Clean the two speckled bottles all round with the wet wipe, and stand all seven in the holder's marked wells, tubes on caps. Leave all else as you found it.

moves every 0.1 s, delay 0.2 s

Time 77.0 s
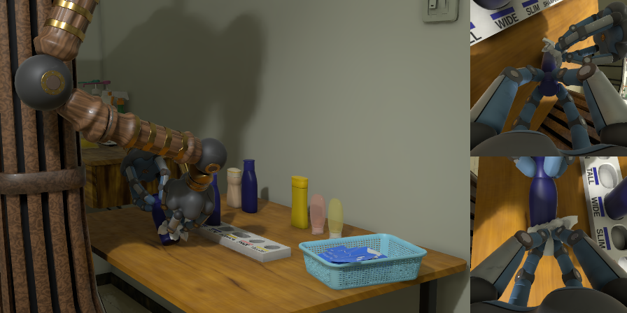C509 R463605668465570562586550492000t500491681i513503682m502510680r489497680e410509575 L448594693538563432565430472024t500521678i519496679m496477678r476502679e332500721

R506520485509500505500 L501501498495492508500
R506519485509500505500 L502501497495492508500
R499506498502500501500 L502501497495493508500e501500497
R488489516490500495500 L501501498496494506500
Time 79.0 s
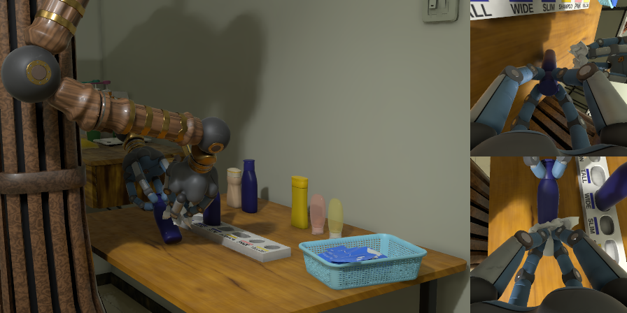C509 R467591659467573559587548489000t500491681i513503682m502510680r488497681e405504569 L448594693538562432583445497024t500521678i521499680m500477678r477499678e333500717

R506492490t500530479i458497468m498462471r539502470e504500495
Rt500531478i456496466m498460469r541502468
Rt500529480i459496470m498463472r538502472
Rt500523485i467496478m498471480r530502480
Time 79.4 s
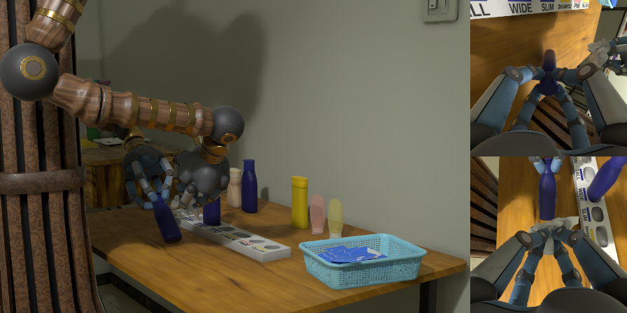C509 R472583649466571562586550491000t500491681i513504682m502510680r488498680e405503566 L448593692538562432584445497024t500521678i521499680m500477678r477499678e333500717

Rt500517490i475496485m498479487r522502487
hold
Rt500518490
Lt500477485i461500472m499535476
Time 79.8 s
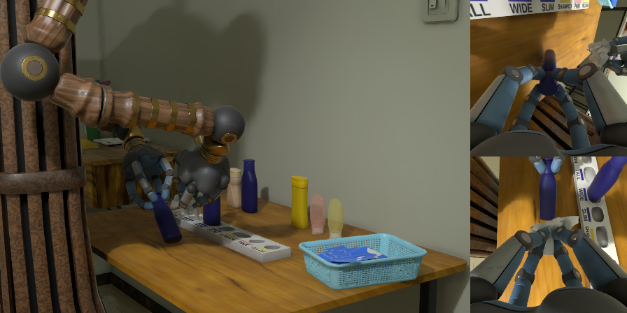C509 R472583649465571561586550491000t500491681i513503682m502510680r488497681e406503566 L448593693538562432584445497024t500521678i521499680m500477678r477499678e333500717

hold
hold
hold
hold
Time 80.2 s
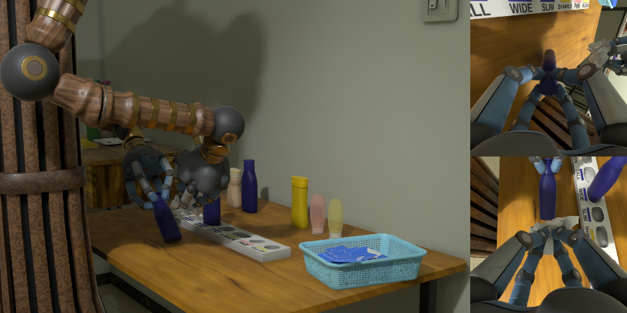C509 R472583649465571561586550491000t500491681i513503682m501510680r488498681e406503566 L448593693538562432584445497024t500521678i521498680m499477678r477500679e333500717

hold
R497506504501500500500 L502500503508513486500
R494512508 L504500504516526471500e500500523
R493517512 L503499502519531467500e498498526
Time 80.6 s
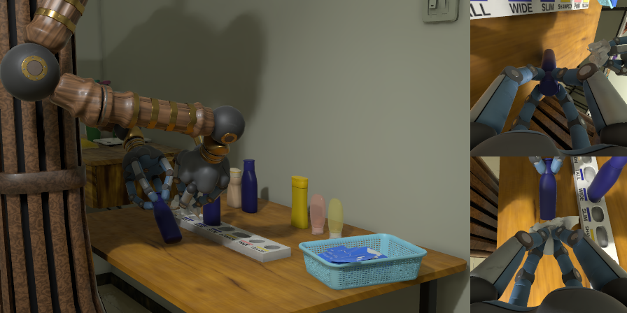C509 R472583649465571561586550491000t500491681i513503682m501511680r488498681e406503566 L448593692538562432584445497024t500521678i520498679m499477678r477500679e333500717

R492519514501500501500 L501498501519531466500
R491520514t500519489i473497484m499477486r525502485 L500498500519531466500
R491519513t500522486i469497480m499473482r528502481 L499498498519531466500e498495524
R491519513501500500500t500524484i466497477m499470479r532502478 L499499497518531466500
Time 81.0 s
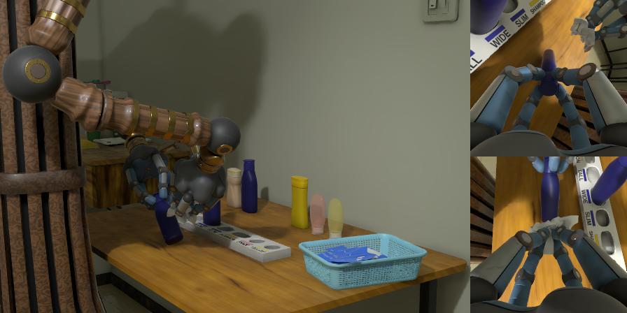C509 R469590654465570563586551492000t500491681i513503682m501511680r488498681e407504568 L449593694538563432538422450024t500521678i520498679m499477678r477500679e332499727

R491520513t500527482i462497473m499466476r535502475 L499500498519531466500
R491520513t500524485i466497477m499470479r532502479 L499500499519531466500
R492519513501500500500t500527482i463497473m498467476r535503475 L498500499519531466500i462502473m502535476e502495525
R494517510t500529481i459497470m498463473r538503472 L498502499519531466500
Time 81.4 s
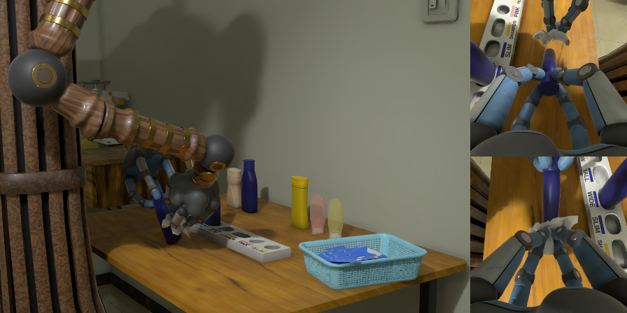C509 R465599660464568563585551493000t500491681i513503682m502510680r488497681e408506571 L449592693538563432469439427024t500521678i520498679m498477678r477500679e332497736

R494513509500500500500t500531478i456497466m498460469r541502468 L498502499518529468500
R489497518492500496500 L499502499512520479500
R483481531484500491500t500532478 L501503499506510489500m503535477r537498475
R480470541481500489500 L501502497504506493500
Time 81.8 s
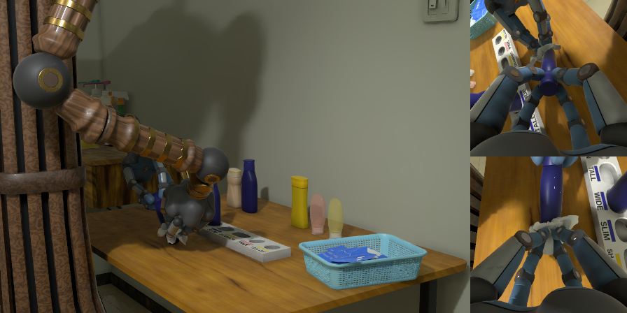C509 R462605664464568564585552493000t500491681i513503682m502509680r488497680e410508573 L448592693538562432418489444024t500521678i520498679m498477678r477501679e332495747

R480467544482500489500 L502501496503505494500
R487477533488501491500 L503501495503505494500i464503475
L502500494502505495500e503500505
R504509493504500502500 L502500494502504496500t500478486i464505475m505536475r539498474
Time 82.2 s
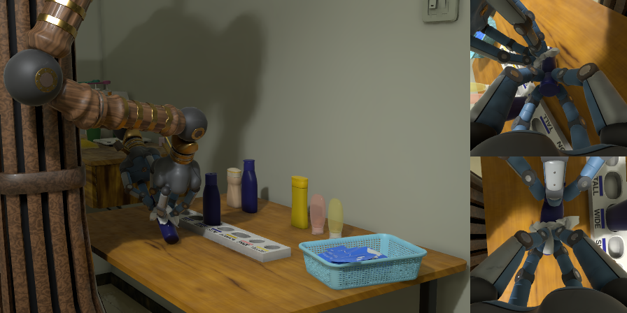C509 R454594677474587543592536482000t500491681i513503682m502510680r488497680e405506573 L447593694538563432411505454024t500520677i519497679m497476678r476501679e332494749

R512524474511500507500 L502500494502503497500t500477486i463503474m503535476r538499475
R512525474511501506500t500530480i458497469m498463472r539503471 L502499495502502497500
Rt500528481i461497471m498465474r536503473 L501498496501502497500
R497498509495501497500t500529480i460497470m498464473r537503472 L501499497501503497500
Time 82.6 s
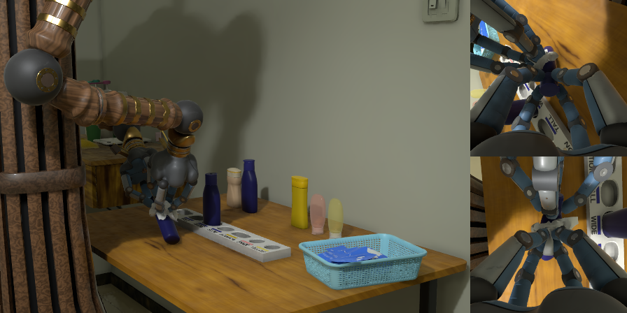C509 R455595677473584546591538484000t500491681i513503682m502510680r488497680e405506573 L447594693538562432409513461024t500520677i519497678m497476678r475501679e334494751

R489484527487500493500t500530480i459497469m498463472r538503471 L501500497501503498500
R490482527489500493500t500530479i458497468m499462471r539503470 L501500496501502498500
Rt500531479i457497467m499461470r540503469 L502499496500501498500
R504510492504501502500t500531478m499461469r541503468 L502499496499499501500
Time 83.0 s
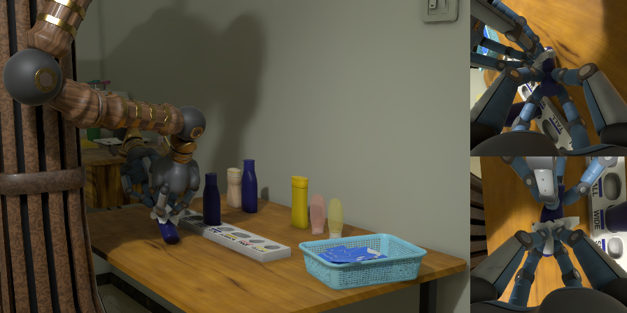C509 R454594678475587543592536482000t500491681i513503682m501510680r488497680e405506573 L447594693538563432408518466024t500520678i519497678m496477678r475501679e334494752

R513526473513500508500 L502499496498496504500
R519538462518500510500 L502497495497495505500
R520541463519501511500 L502497496497495505500
R516534473515501508500
